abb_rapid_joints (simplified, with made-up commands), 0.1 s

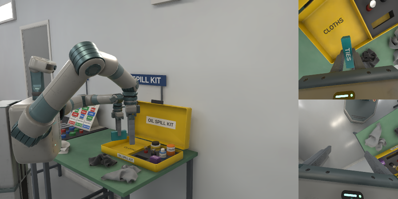R joints 140 26 -129 114 -51 66 -116, 505 -133 322, 0 0 -100, 0 100 0, 128. L joints 70 80 -64 122 90 -97 57, 449 461 167, 0 1 -100, 27 -96 -1, 29. Torso joints 735. Base. Camera 436 -1297 697, 14 98 -16, 99 -14 -1
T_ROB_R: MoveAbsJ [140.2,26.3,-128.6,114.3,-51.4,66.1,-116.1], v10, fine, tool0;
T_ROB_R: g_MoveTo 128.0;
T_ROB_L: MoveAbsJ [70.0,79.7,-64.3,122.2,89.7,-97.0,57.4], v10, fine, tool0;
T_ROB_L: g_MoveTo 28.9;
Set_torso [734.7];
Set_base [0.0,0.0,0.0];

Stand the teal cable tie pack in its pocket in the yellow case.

T_ROB_R: MoveAbsJ [140.1,26.4,-128.7,114.4,-51.4,66.0,-116.1], v10, fine, tool0;
T_ROB_L: MoveAbsJ [72.0,73.9,-65.6,120.0,89.0,-98.4,48.2], v300, fine, tool0;
T_ROB_L: g_MoveTo 23.1;
